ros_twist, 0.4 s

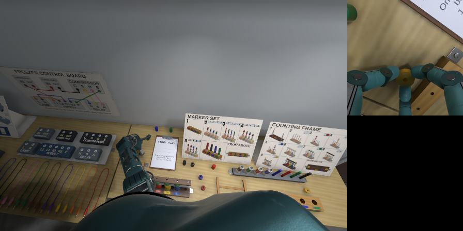R 552 -90 820, 0 0 -100, -77 64 0, 22, tips 0 -19 151, 16 9 151, -17 10 151. Base. Head -35 52. Camera 92 -43 1706, 50 -35 -79, -57 -82 0

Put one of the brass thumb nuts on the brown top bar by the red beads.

twist: {linear: {x: 0.009, y: 0.101, z: 0.156}, angular: {x: 0.00, y: -0.01, z: 0.50}}
gripper: {position: 0.007}
thumb: {thumb_x: 0.000, thumb_y: 0.000, thumb_z: 0.000}
index: {index_x: 0.000, index_y: 0.000, index_z: 0.000}
middle: {middle_x: 0.000, middle_y: 0.000, middle_z: 0.000}
cmd_vel: {linear: {x: 0.000, y: 0.000}, angular: {z: 0.000}}
head: {pan: 0.00, tilt: 0.00}
